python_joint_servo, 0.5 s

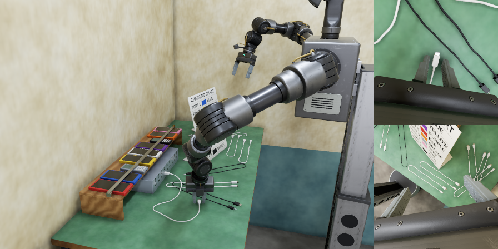R joints 123 68 -109 112 -74 20 83, 484 -395 424, 21 31 -93, 82 -57 0, 110. L joints 66 46 -114 93 -32 -11 63, 457 289 16, 12 -28 -95, -92 -39 0, 26. Torso joints 922. Base. Camera 50 1326 732, 39 -86 -33, -91 -41 0
right.servo_j([2.155, 1.185, -1.909, 1.961, -1.291, 0.345, 1.457])
right.gripper.move(0.110)
left.servo_j([1.149, 0.807, -1.993, 1.631, -0.564, -0.195, 1.096])
left.gripper.move(0.026)
torso.move(0.922)
base.move(0.000, 0.000, 0.000)

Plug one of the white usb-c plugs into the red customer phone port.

left.servo_j([1.154, 0.811, -1.991, 1.640, -0.570, -0.197, 1.100])
left.gripper.move(0.000)
